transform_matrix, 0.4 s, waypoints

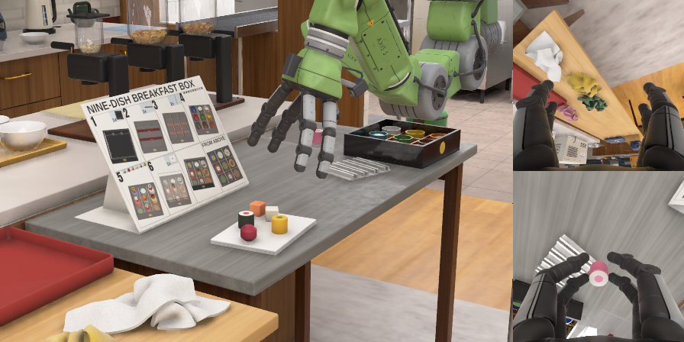R 449 -305 122, 0 1 -100, 98 18 0, 25, tips 18 -20 147, 18 21 147, -18 22 147, -18 -23 147. L 254 633 322, 27 26 -93, -69 72 0, 126, tips 18 74 147, 18 -74 147, -18 -74 147, -18 74 147. Base. Camera -78 1765 642, 30 -91 -28, -95 -32 0
right matrix: -0.181 0.984 -0.001 0.449 0.984 0.181 0.005 -0.305 0.006 0.000 -1.000 0.122; gripper: 0.025; thumb: 0.018 -0.020 0.147; index: 0.018 0.021 0.147; middle: -0.018 0.022 0.147; ring: -0.018 -0.023 0.147
left matrix: -0.666 -0.694 0.272 0.254 -0.644 0.720 0.259 0.633 -0.375 -0.003 -0.927 0.322; gripper: 0.126; thumb: 0.018 0.074 0.147; index: 0.018 -0.074 0.147; middle: -0.018 -0.074 0.147; ring: -0.018 0.074 0.147
base: 0.000 0.000 0.000

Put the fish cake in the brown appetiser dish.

right matrix: 0.250 0.968 -0.003 0.403 0.968 -0.250 -0.002 -0.411 -0.003 -0.002 -1.000 0.122; gripper: 0.026; thumb: 0.018 -0.021 0.147; middle: -0.018 0.010 0.143; ring: -0.018 -0.010 0.143
left matrix: -0.666 -0.695 0.271 0.254 -0.644 0.719 0.259 0.633 -0.375 -0.002 -0.927 0.322
